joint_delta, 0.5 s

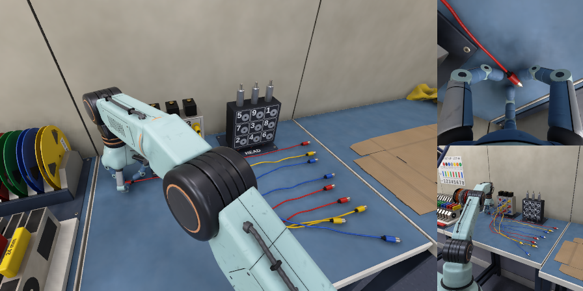R joints -28 44 41 -3 84 -84, 577 303 4, -1 5 -100, -36 93 5, 27, tips 0 -21 133, 19 11 132, -19 11 133. Torso joints 107. Base. Head -18 38. Camera 77 184 488, 75 -24 -62, -31 -95 0

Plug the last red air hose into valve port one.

R501500511500488499485t500505496i490494494m511493493 B500500500
